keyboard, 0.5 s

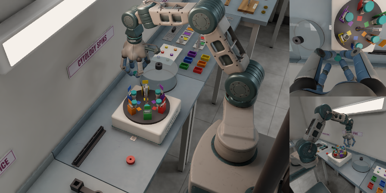R -48 871 1057, 0 100 1, -93 0 -37, 19, tips 0 -18 157, 21 0 158, 0 20 158, -44 0 158. Base. Camera 1055, -1 69 72, 100 1 0

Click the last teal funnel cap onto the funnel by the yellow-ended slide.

> d36 f9 s45 q2 x15
